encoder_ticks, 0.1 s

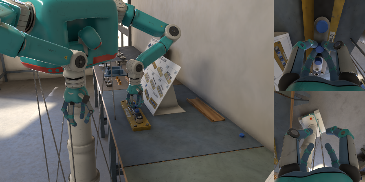R joints 73 64 -98 134 68 -67 -116, 293 -239 202, -1 0 -100, -90 -43 1, 44, tips 0 -29 123, 29 0 123, 0 29 123, -29 0 123. L joints 52 51 -109 130 -145 67 26, 192 226 68, -1 0 -100, 17 -99 0, 17, tips 0 15 123, 15 0 123, 0 -15 123, -16 0 123. Torso joints 667. Base. Camera 943 -758 597, -57 75 -34, 80 60 -1
2882,2772,929,3568,2823,1290,726,44,0,-29,123,29,0,123,0,29,123,-29,0,123,2642,2623,806,3522,403,2807,2345,17,0,15,123,15,0,123,0,-15,123,-16,0,123,667,0,0,2048

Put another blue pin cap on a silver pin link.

2882,2772,929,3568,2823,1290,726,44,0,-29,123,28,0,123,0,29,123,-29,0,123,2642,2623,806,3521,403,2807,2345,17,0,17,123,16,0,122,0,-16,123,-17,0,123,667,0,0,2048
